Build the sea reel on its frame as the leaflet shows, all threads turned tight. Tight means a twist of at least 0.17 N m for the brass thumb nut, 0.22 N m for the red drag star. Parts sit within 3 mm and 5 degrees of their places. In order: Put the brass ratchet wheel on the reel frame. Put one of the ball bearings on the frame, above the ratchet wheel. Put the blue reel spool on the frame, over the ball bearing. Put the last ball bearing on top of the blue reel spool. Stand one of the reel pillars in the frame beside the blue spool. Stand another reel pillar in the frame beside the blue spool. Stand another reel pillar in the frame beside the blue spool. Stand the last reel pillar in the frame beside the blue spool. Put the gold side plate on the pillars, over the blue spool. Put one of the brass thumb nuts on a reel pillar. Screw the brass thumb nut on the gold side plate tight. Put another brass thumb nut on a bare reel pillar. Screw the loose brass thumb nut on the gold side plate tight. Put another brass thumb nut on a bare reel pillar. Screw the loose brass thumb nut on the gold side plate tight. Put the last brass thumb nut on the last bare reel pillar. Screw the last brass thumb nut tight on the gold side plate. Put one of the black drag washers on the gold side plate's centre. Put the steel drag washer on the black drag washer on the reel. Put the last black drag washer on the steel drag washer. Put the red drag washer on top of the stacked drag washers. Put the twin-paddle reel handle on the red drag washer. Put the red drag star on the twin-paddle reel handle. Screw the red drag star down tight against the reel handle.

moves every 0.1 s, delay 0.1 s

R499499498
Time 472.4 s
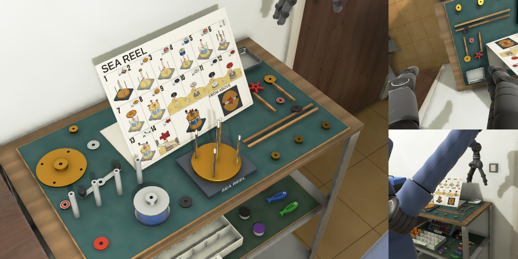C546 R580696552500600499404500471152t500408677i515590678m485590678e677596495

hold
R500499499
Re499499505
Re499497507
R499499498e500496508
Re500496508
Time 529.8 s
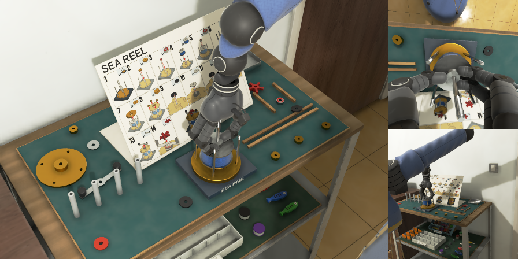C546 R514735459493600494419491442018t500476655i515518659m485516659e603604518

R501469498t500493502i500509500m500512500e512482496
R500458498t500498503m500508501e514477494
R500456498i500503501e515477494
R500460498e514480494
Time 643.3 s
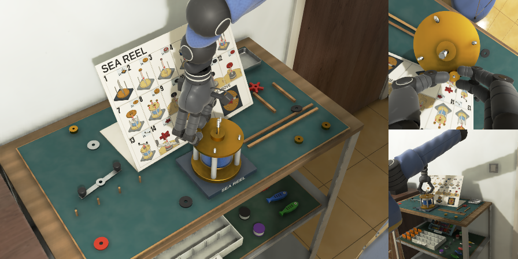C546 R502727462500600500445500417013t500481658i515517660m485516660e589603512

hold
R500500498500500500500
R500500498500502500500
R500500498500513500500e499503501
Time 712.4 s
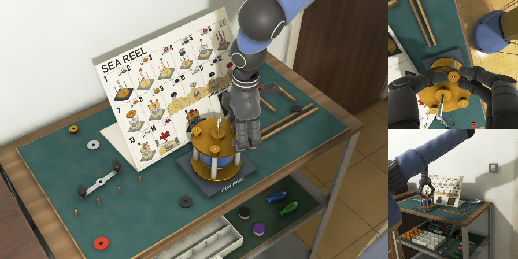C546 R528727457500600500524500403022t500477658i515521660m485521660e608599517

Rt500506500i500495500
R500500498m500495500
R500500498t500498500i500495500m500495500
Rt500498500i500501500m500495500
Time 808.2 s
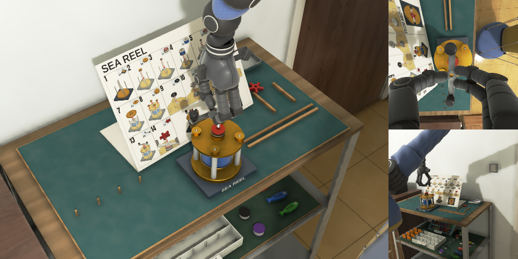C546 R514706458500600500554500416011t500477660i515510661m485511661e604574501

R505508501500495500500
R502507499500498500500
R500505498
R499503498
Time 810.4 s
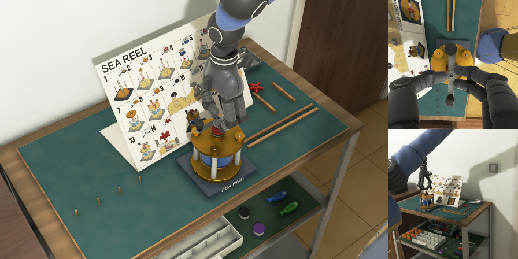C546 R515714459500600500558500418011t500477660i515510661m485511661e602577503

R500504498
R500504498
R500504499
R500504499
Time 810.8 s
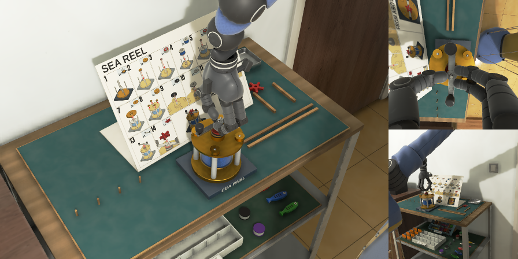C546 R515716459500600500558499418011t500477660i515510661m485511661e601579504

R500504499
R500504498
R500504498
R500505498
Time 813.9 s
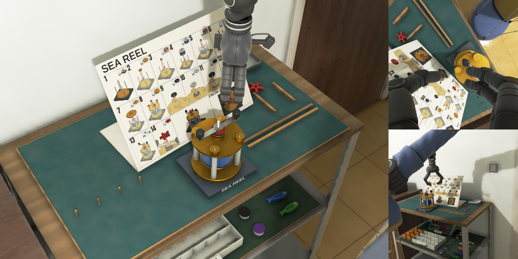C546 R524704480499600499479499402048t500464659i515535660m485535660e623579510

R512499528501532500500e519511510
R512499528500533499500e519511510
R512498528500533500500e519512509
R512499529501533500500e519512509
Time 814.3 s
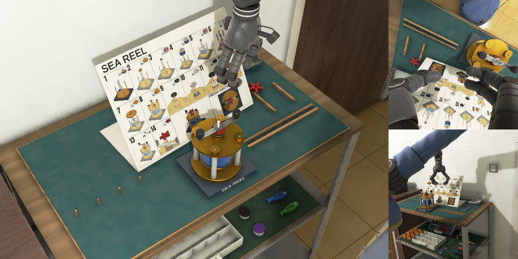C546 R530703493500600500436499424048t500464659i515535660m485535660e632584514

R512499528501532500500e517511508
R512499528500532500500e517511508
R512499528500532500500e517511507
R512498528500533500500e516512507
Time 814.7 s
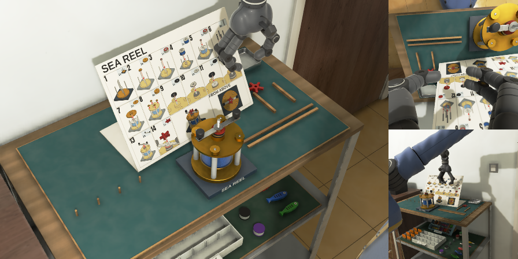C546 R535704506499600500407499463048t500464659i515535660m485535660e640588517

R512498528501533500500e515512506
R512498528501532500500e514511506
R512499527500532500500e513511505
R512498528500533500500e513511505
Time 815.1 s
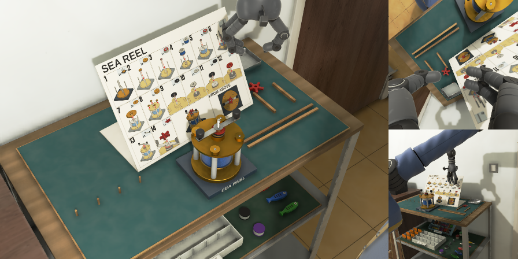C546 R540704519499600500401499511048t500464659i515535660m485535660e647592519

R512499528501533500500e512511505
R512498527501532500500e510510505
R511499526500530500500e509509504
R510501522500526500500e507511504
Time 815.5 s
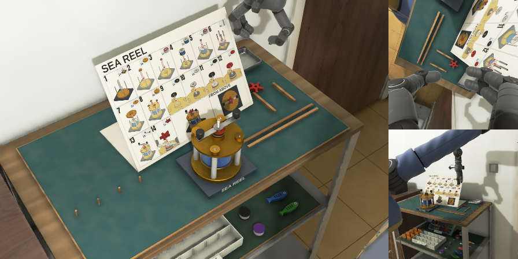C546 R545704531499600500417500556048t500464659i515535660m485535660e652596521

R508506518501521500500e505512505
R505518512501515500500e502515507
R503529507501509500500e498518508
R502539502501504500500e496522509
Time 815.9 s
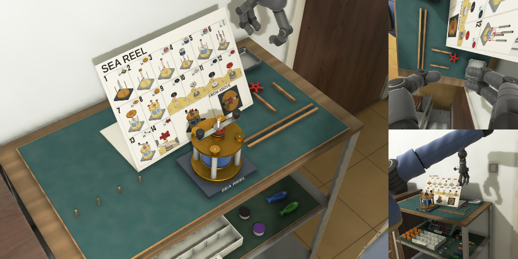C546 R548711538500600500433500574048t500464659i515535660m485535660e653601523

R500543499e495523509
R500545498500500500500e494524509
R500544498e494525509
R500544499e494525509
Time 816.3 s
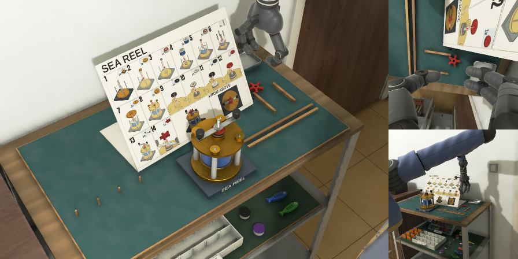C546 R548731538500600500434501575048t500464659i515535660m485535660e650610527

R500541499e494523508
R500534498e495519506
R501527498
R500517498
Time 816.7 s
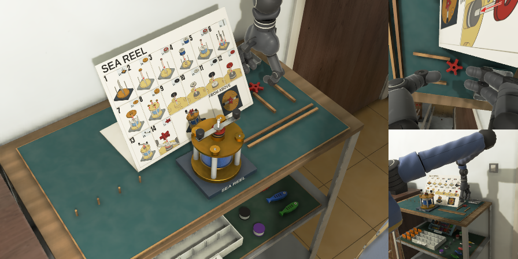C546 R548747538500600500434500575048t500464659i515535660m485535660e648618529

R500511499e503518505
R500505499e505519505
R501504499e502514503
Re502509502
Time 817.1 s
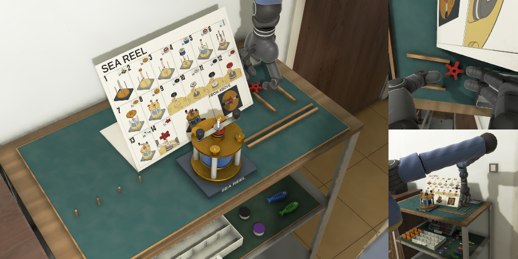C546 R548751538500600500434500575048t500464659i515535660m485535660e648624531

hold
hold
hold
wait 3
R500500498
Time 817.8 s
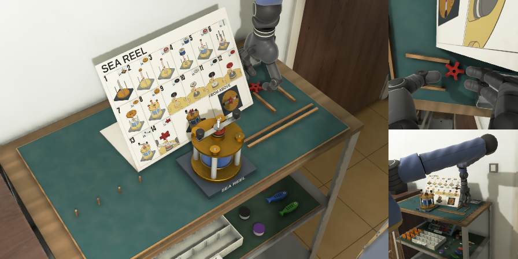C546 R548751538500600500434500575048t500464659i515535660m485535660e649625531

R499502498500501500500
R499503498500502500500
R499504498
R500504498501501500500
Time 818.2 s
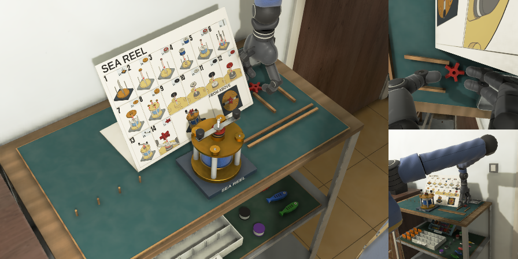C546 R548753538500600500435500576048t500464659i515535660m485535660e648626531

R500504498
R500504498
R500504499
R500504499
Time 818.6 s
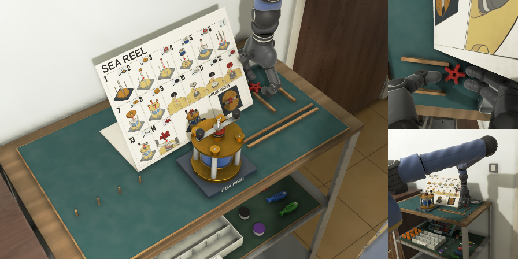C546 R548755538500600501435500576048t500464659i515535660m485535660e648627532

R500504499
R500503499
hold
hold
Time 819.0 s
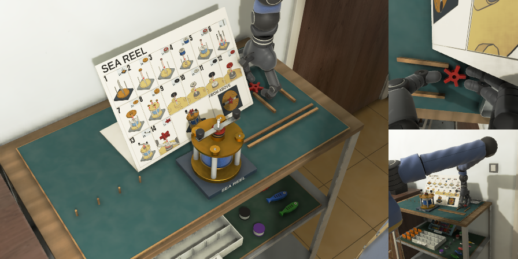C546 R548757538500600500435500576048t500464659i515535660m485535660e647628532

R500498498
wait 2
Rt500504500i500496500m500496500
Ri500495500m500495500
Rt500504500
Rt500506500i500495500m500495500
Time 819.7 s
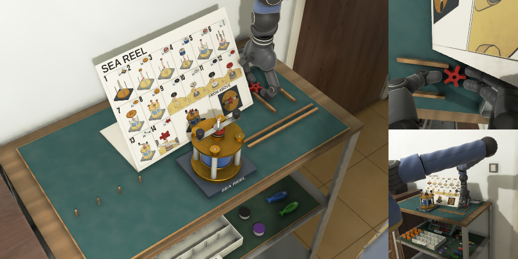C546 R548757537500600500435500576041t500467659i515531660m485531660e647628532

Ri500495500m500495500
Rt500504500i500495500m500495500
Rt500503500i500495500m500495500
Ri500495500m500495500
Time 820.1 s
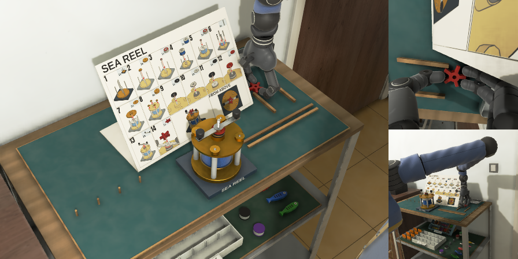C546 R548757537500600500435500576031t500472659i515526660m485526660e647628532

Rt500503500i500495500m500495500
Rt500503500i500495500m500495500
Rt500504500i500495500m500495500
Rt500499500i500499500m500498500
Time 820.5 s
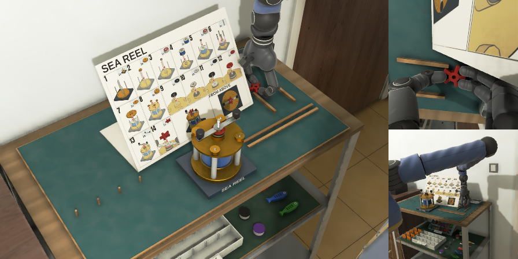C546 R548757537500600500435500576022t500476659i515520661m485520661e647628532

Rt500501499i500499499m500499499
Rt500503497i500498498m500498498
R500497499t500505497i500497498m500497498
R500490499
R500481499t500505499i500496499m500496499e502491498
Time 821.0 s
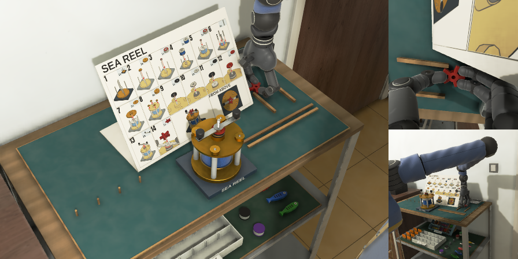C546 R548757538500600500435500576021t500476658i515519660m485519660e647628532

R500468498e503483496
R500456498i500495499
R500448498m500496498
R500445498e506476493
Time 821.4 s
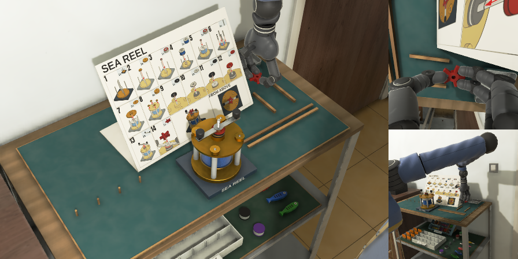C546 R548742538499600501435499576020t500477659i515519660m485519660e651619529

R499443498499500499500e504476493
R499443499e503475492
R499447499e503477492
R499450497500498500500e501478492
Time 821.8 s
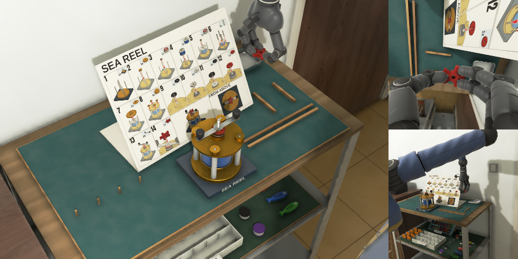C546 R548719538500600500435500576019t500477659i515519660m485519660e654608526

R497460491500493500500e498474490
R495472486500488499500e493473489
R491485479500481499500e489480492
R489494473500474499500e488489496
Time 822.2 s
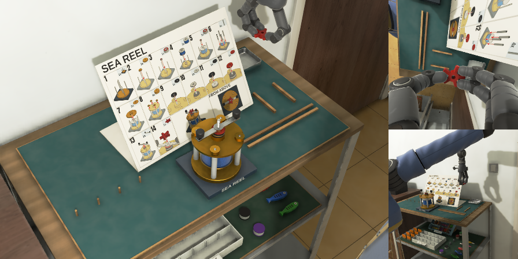C546 R547705535499600500428500570019t500477659i515519660m485519660e653599522

R488498470500470500500e488493497
R487499467500468500500e487494497
R487498466500468500500e486493497
R486498466500468500500e485493497
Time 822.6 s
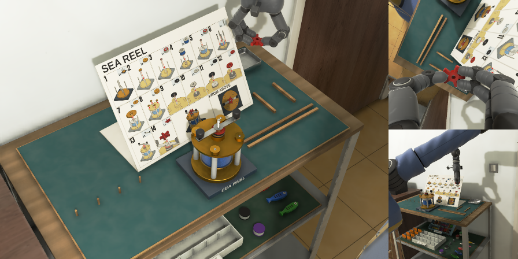C546 R541704521500600500404500528019t500477659i515519660m485519660e646593520

R486498466500467500500e484493496
R487498467499467500500e484493496
R487497467499468500500e484493496
R487497466500468500500e483493495
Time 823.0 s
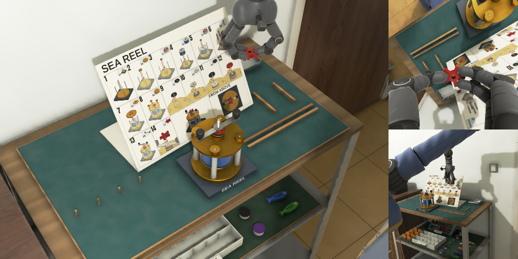C546 R535703507500600500402500479019t500477659i515519660m485519660e639588517

R486498466500467500500e481493494
R486498466500467500500e481493494
R487498467499468500500e481493494
R487498467499468500500e481493494
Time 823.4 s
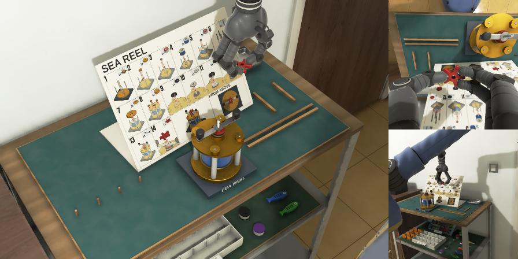C546 R529703493500600501424501435019t500477659i515519660m485519660e630584514

R487498467500468500500e481499497
R486499466500468500500e480502498
R486499466500467500500e479499495
R486498466500467500500e479494492
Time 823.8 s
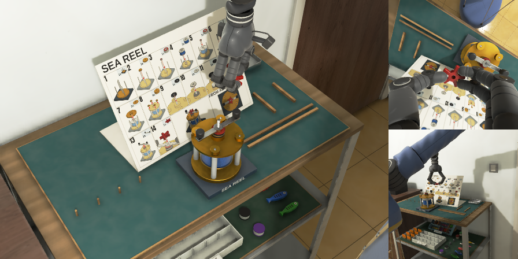C546 R523703480500600500462501407019t500477659i515519660m485519660e620582511

R487498466499468500500e479493491
R487498468499469500500e480493490
R489499471500472500500
R491501476500477500500
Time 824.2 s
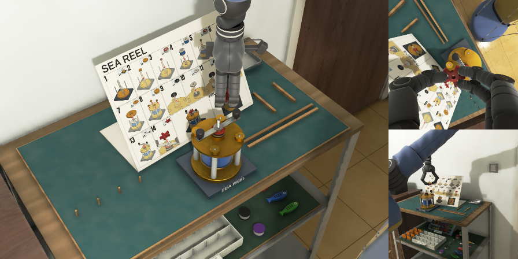C546 R517703466500600500509500400019t500477659i515519660m485519660e610578506

R493507482500484500500
R496514488499489500500
R498514494
R500510498500499501500
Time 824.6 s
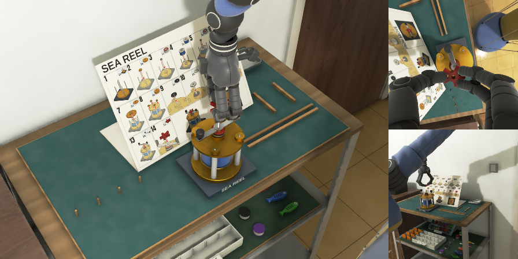C546 R515707460501600500531500405019t500477659i515519660m485519660e605580505

R501506499
R501503498
R500501498
hold
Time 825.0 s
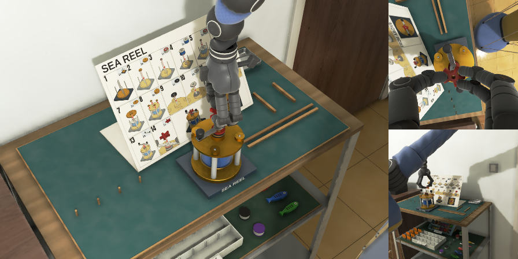C546 R515710460500600500531500405019t500477659i515519660m485519660e604581506

hold
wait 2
Ri500495497m500497499
hold
hold
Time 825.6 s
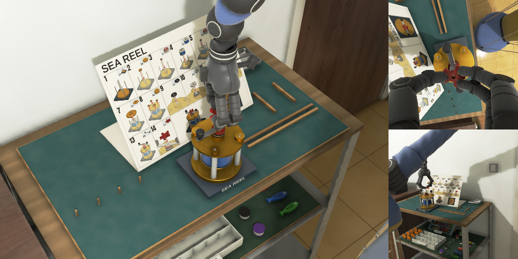C546 R515710460500600500531500405019t500476659i515518660m485519660e604581506

hold
R501500498
R501502498
R501503498e498501500
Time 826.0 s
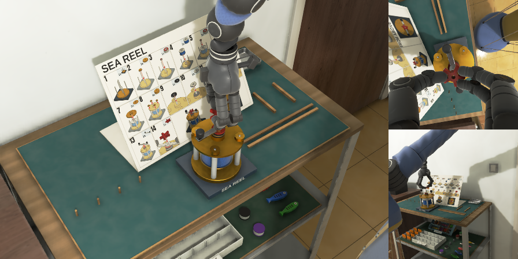C546 R515711460500600500531500405019t500476659i515518660m485519660e604581507

R500503498
R500504498
R500505498
R500504498
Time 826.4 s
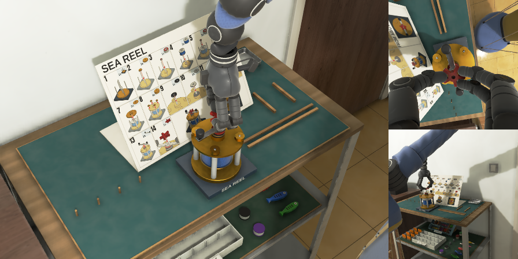C546 R515713460500600500531500405019t500476659i515518660m485519660e603582507

R500504499t500503499i500497499m500498500
R500505499
R500505498t500503498
R500504498m500497499
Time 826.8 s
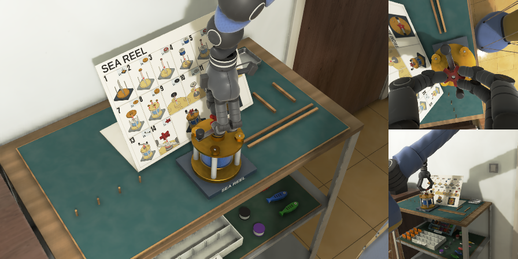C546 R515715460500600500531500405020t500476659i515519660m485519661e602583507

R501504499
R501504499
R500505499
Rt500504499i500496498
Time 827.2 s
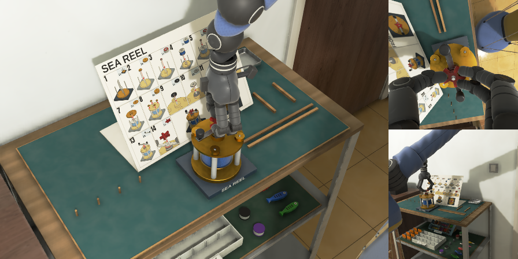C546 R515717460500600500531500405019t500477658i515518660m485519660e601585508

R500498499t500504499m500497499
hold
hold
Rm500496498
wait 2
R501498499t500502499i500497499m500498499
R501496499t500501500i500499500m500499500
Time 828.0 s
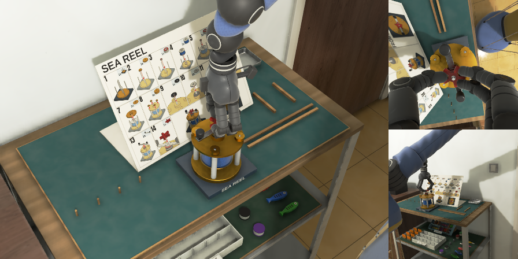C546 R515717460500600500531500405019t500477658i515519660m485519660e602585508

R501493499t500499500i500501500m500501500
R501490499t500497500i500502500m500503500
R500488498t500496499i500503499m500504499
R500488498t500494499i500507499m500508499
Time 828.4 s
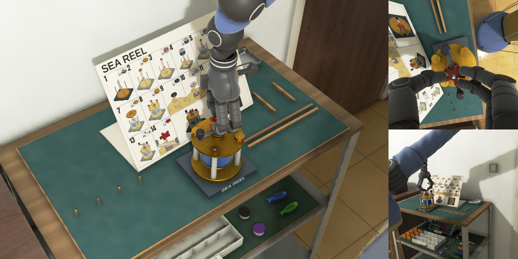C546 R515714460500600500531500405025t500474659i515521660m485521661e603583507

R499492498t500488502i500515502m500515502
R499495498t500487510i500521515m500521515
R500498496t500483518i500518517m500517517
R502499493
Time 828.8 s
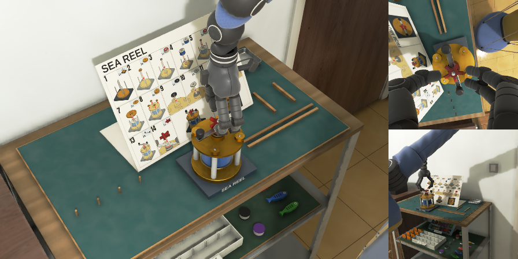C546 R515712459500600500531500405061t500458669i515542673m485543673e604582507

R503499490i500504505m500504505
R503499490
R504499491i500501501
R507500492
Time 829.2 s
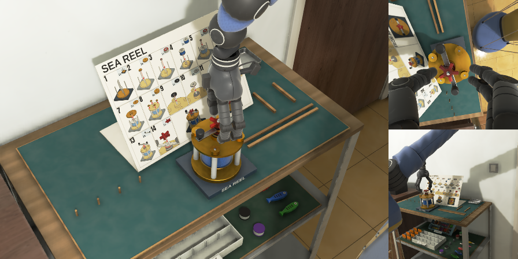C546 R516712456500600500531500405072t500452677i515546678m485547678e603582507

R514499494e509499502
R520499494e514498504
R521499488e511499503
R517499482t500502500
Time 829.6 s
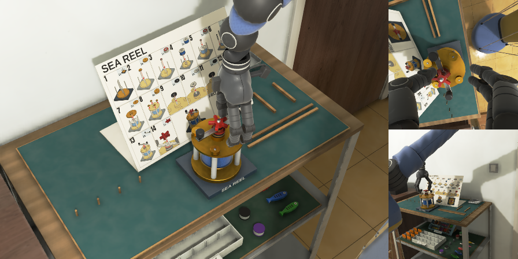C546 R524712453499600500531500405073t500450677i515547678m485547678e607581507

R508499476
R500499474
R491500476
R484499480t500503499
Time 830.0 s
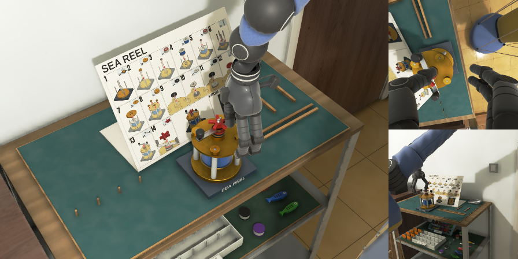C546 R524712444500600501531501405073t500451677i515547678m485547678e602580505

R479499488e480501492
R477500496e484501494
R478499505
R481499513
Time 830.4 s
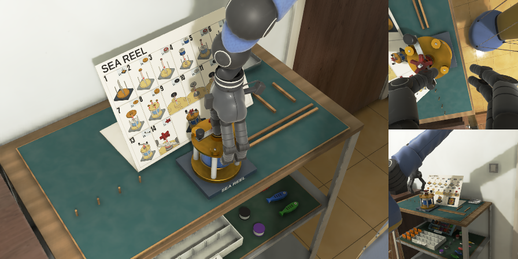C546 R515712442500600500531500405069t500455676i515547678m485547678e594580501

R488499519t500498501
R495499522t500497501
R504499522t500496501
R513499520t500496501e520501509
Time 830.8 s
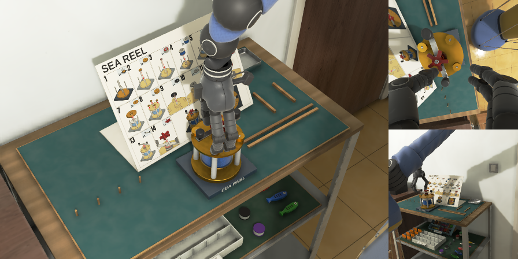C546 R512712450500600500531500405070t500454676i515547678m485547678e595581503

R520499513
R523498505t500497500
R523499496
R521500488
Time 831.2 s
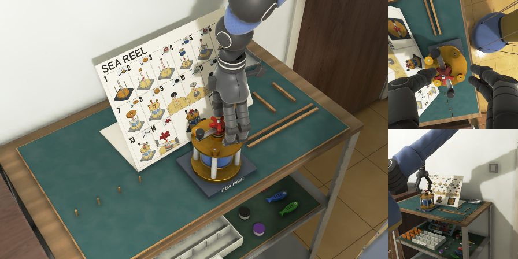C546 R521712455499600500531500405075t500449677i515547678m485547678e606581507

R516500480500500499500t500501500
R509499476t500502500e495497496
R499499475t500503500e487496492
R492499475t500504500
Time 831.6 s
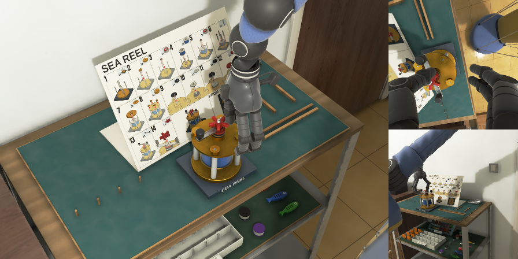C546 R525713446500600500531500405075t500449677i515547678m485547678e604580505

R484499480t500505499
R479499487
R476499497
R477499506t500501500
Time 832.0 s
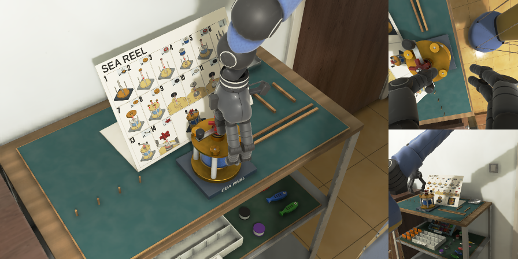C546 R517713441501600500531500405070t500454676i515547678m485547678e595580502

R482499514t500499501e497503501
R488499519t500498501e503502503
R496499521t500497501e510503507
R504499522t500496500e516504510
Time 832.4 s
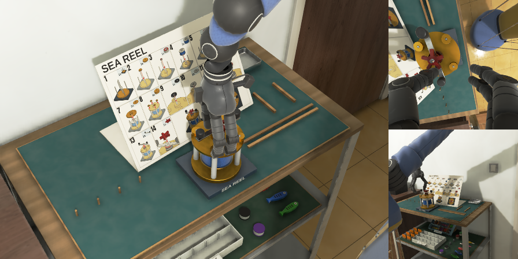C546 R512713449500600500531499405069t500455677i515547678m485547678e595581503

R513499519t500496500e520503510
R518499512t500496500
R513499505
Rt500498500
